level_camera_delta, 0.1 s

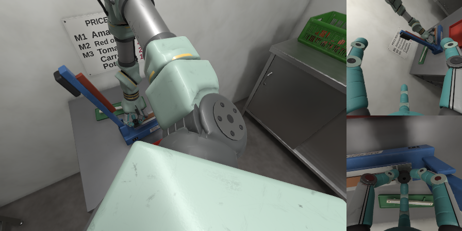R -174 590 451, -7 100 -5, -100 -7 4, 26, tips 0 -21 146, 18 11 146, -18 11 147. L -426 246 9, 38 7 92, 83 41 -38, 142, tips 0 82 147, 71 -41 147, -71 -41 147. Base. Head -73 51. Camera 689, 0 77 63, 100 0 0

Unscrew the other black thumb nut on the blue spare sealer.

R500500500500503501484t500503498i496497498m505497497 L500500500500500500500 B500500500
